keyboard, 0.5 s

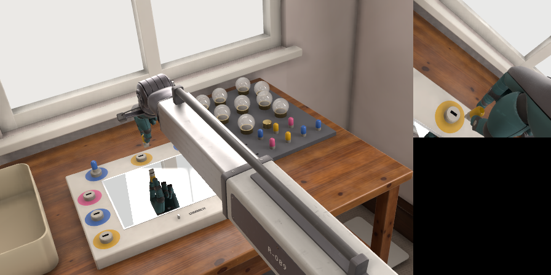R -231 674 1081, -3 100 9, -41 -9 91, 0, tips 15 38 122, 16 63 122, 7 32 70, -8 28 65, -16 31 56. Base. Camera 1566, -5 54 84, 100 10 0

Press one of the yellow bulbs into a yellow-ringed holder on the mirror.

> a18 f22 s1 thumb 3 1 -1 ring 0 0 -1
